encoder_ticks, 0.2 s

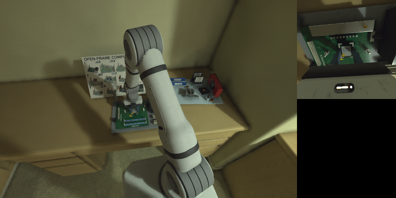R joints -16 44 113 1 23 19, 524 135 34, 0 0 -100, -6 -100 0, 36. Torso joints 514. Camera -2 136 778, 63 -12 -77, -19 -98 0
1865,2549,3335,2054,2309,2263,36,514

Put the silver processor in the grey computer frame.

1863,2549,3334,2042,2312,2277,51,513
